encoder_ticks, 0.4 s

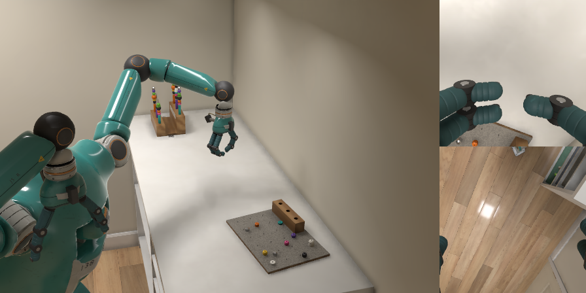R joints 170 100 -91 121 140 -115 4, 278 -284 1166, -1 0 -100, 47 88 0, 126, tips 0 -75 146, 12 74 147, -12 74 147. L joints 54 134 -49 100 -53 72 55, 349 566 967, 0 0 -100, 45 89 0, 18, tips 0 18 129, 12 -17 130, -12 -17 130. Torso joints 394. Base. Camera 812 -1005 1772, -26 86 -43, 96 29 0
3982,3184,1007,3428,3639,735,2091,126,0,-75,146,12,74,147,-12,74,147,2663,3570,1486,3190,1446,2868,2672,18,0,18,129,12,-17,130,-12,-17,130,394,0,0,2048

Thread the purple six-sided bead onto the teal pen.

3981,3184,1006,3428,3638,735,2090,126,0,-75,146,12,74,147,-12,74,147,2652,3552,1511,3189,1434,2873,2684,18,0,18,129,12,-17,130,-12,-17,130,394,0,0,2048
